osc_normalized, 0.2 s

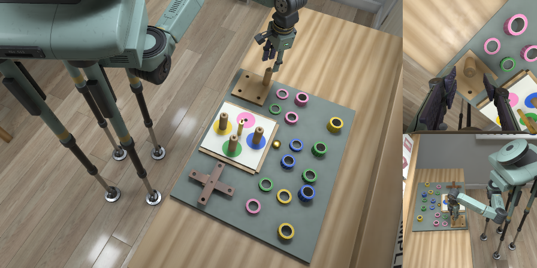R 642 49 1010, 0 0 -100, 34 -94 0, 46. Base. Camera 419 -686 1819, -2 48 -88, 100 3 0

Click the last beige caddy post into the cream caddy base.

[0.003, -0.002, -0.031, 0.000, 0.000, 0.000, 0.23, 0.000, 0.000, 0.000]
